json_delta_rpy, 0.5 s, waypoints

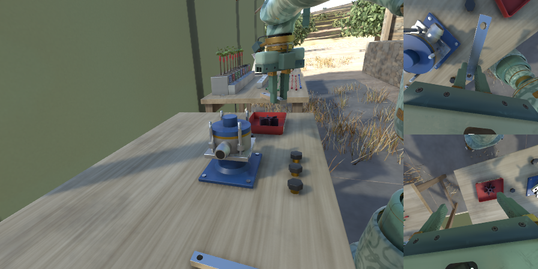R 399 -244 369, 0 0 -100, 0 100 0, 110. L 455 112 174, 0 -1 -100, -82 -58 0, 18. Base. Camera 401 707 309, 42 -83 -36, -91 -41 -11

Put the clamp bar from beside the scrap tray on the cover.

{"right": {"position": {"x": -0.1, "y": 0.0, "z": 0.2}}, "left": {"position": {"x": 61.6, "y": 116.4, "z": 2.6}, "rotation": {"roll": 0.2, "pitch": -0.6, "yaw": -29.0}, "grip": 0.00}, "base": {"forward": 0.0, "left": -0.1, "turn_left": 0.0}}
